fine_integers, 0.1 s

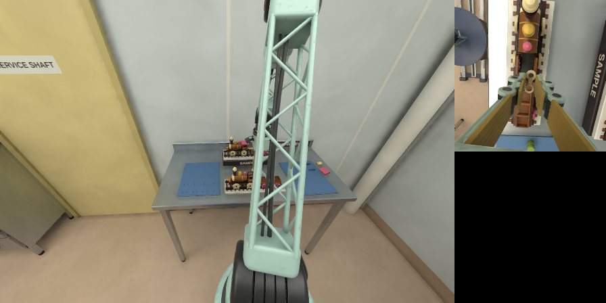R 311 -566 1065, 2 1 -100, 58 -82 0, 19. Base. Camera 30 139 1691, 48 -67 -57, -81 -58 0
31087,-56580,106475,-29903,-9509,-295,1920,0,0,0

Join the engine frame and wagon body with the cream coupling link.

29075,-57033,103075,-29659,-10147,9,1379,7,11,1
